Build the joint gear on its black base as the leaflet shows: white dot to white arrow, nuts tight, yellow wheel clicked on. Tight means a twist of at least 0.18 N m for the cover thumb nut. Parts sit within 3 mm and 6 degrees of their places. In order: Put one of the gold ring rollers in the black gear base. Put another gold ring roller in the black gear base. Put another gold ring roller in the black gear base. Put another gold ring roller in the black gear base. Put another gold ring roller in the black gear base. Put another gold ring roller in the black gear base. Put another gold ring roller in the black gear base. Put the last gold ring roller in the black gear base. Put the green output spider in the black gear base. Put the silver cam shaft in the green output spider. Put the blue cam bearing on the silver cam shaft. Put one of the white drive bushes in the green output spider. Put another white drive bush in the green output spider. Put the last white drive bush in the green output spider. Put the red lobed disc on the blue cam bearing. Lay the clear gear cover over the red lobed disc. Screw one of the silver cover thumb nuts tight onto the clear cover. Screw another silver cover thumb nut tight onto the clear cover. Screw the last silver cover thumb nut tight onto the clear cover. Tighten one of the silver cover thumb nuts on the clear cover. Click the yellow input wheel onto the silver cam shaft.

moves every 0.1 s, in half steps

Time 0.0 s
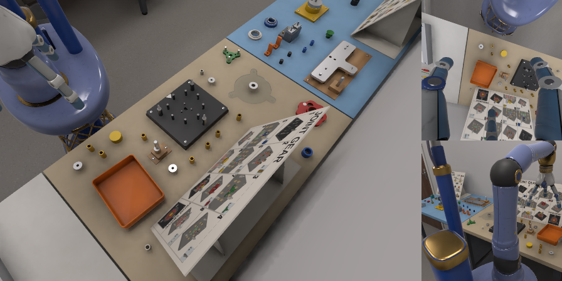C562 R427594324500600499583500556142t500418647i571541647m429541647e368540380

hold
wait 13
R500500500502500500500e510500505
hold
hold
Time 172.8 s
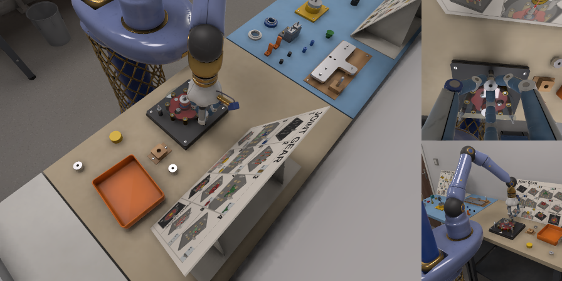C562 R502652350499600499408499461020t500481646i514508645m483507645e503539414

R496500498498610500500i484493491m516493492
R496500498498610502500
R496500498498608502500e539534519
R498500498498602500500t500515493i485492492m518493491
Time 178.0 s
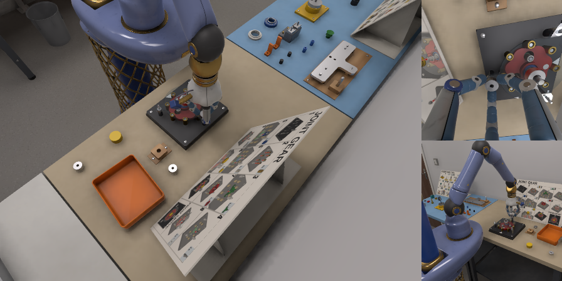C562 R502652350499600499487501599024t500481647i516509647m481511647e468530394

R500500500500554500500t500505497i493496496m509494495e519498511
R500500500498588500500t500507496i491495494m513492493
R500500500498606500500i490495495
R500498500498610500500t500508496i489495494m513491493
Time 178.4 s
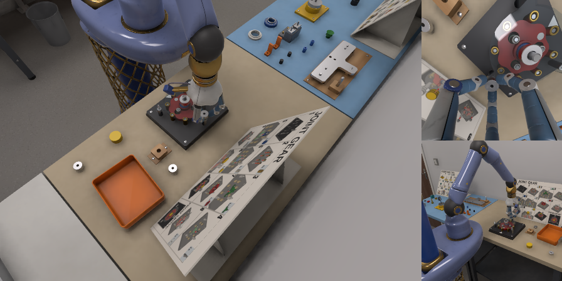C562 R502652350499600499540501592021t500482645i516508645m484511646e473530397

R500498498498608500500t500509496i487495494m514490493
R500498498498608500500i486494493m514489492
R500498498500608500500t500509496
R500498498500608500500
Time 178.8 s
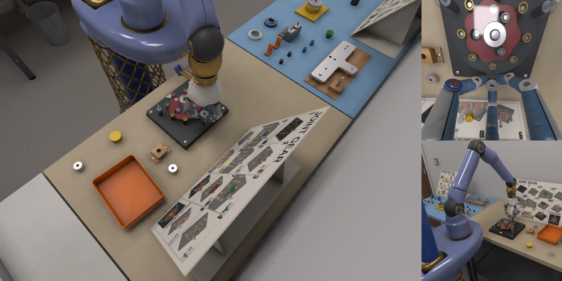C562 R502652350499600500597501525020t500482645i516508645m484510646e478530400

R498498498498608500500i485495493
R498498498498608502500
R498498496498608502500e533506518
R498498496498608500500
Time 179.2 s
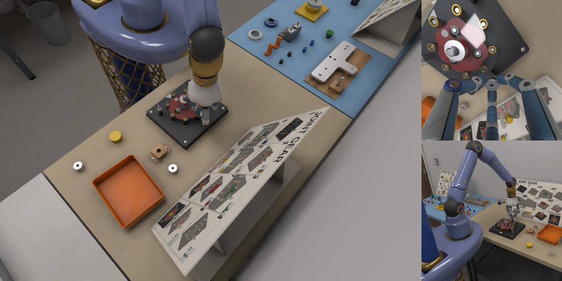C562 R502652350499600500590501457020t500482645i516508646m485510646e484531403

R498498496498608500500
R498498496498610500500
R498498498498608500500
R496498498498608500500i484495492m512491493
